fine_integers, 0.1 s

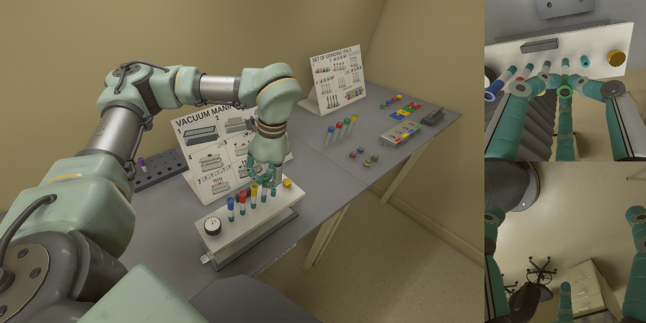R 333 -431 441, 0 0 -100, 14 -99 0, 142, tips 0 -84 145, 73 42 146, -72 42 146. L 433 216 205, 0 1 -100, 100 3 0, 9, tips 0 12 146, 11 -6 146, -12 -6 146. Base. Head 35 42. Camera 93 47 612, 60 43 -68, 58 -82 0
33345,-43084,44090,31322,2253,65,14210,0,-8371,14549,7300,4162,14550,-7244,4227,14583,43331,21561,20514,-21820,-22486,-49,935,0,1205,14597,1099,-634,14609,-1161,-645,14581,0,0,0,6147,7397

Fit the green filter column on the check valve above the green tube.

33320,-43099,44092,31320,2252,51,14210,0,-8381,14544,7309,4162,14544,-7241,4147,14578,43396,21583,19705,-21829,-22489,-157,0,0,206,14092,-98,78,13903,34,40,13888,16,0,0,6164,7398
